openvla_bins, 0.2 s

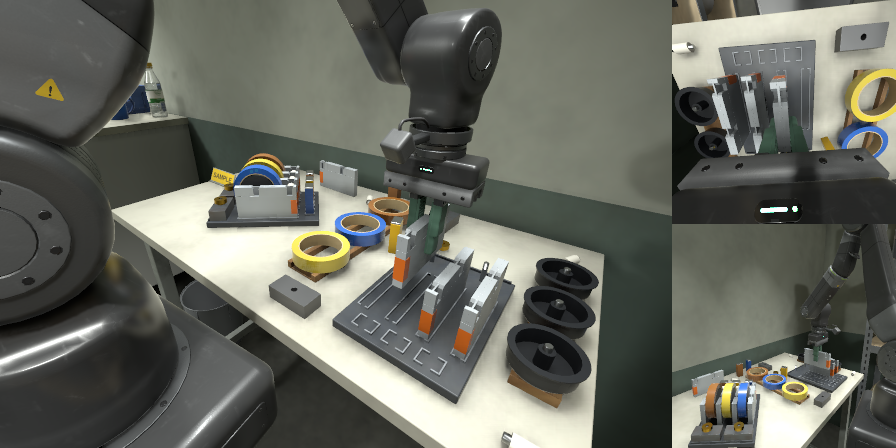R 118 23 426, -1 89 46, -78 -30 55, 14. Base. Camera 331, 1 -89 -46

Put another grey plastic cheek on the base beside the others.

128 146 137 128 130 129 0 128 128 128
